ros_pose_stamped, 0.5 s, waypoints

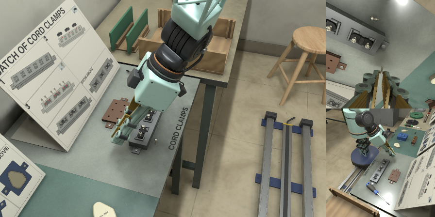R 665 -448 75, 45 26 -85, -38 92 8, 8. Camera 394 28 726, 21 -67 -71, -96 -29 0
pose: {position: {x: 0.6651, y: -0.4482, z: 0.0754}, orientation: {x: -0.178, y: 0.946, z: 0.092, w: 0.254}}
gripper: {position: 0.0084}

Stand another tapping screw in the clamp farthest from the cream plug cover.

pose: {position: {x: 0.6280, y: -0.5943, z: 0.0857}, orientation: {x: -0.162, y: 0.821, z: 0.177, w: 0.519}}
gripper: {position: 0.0087}
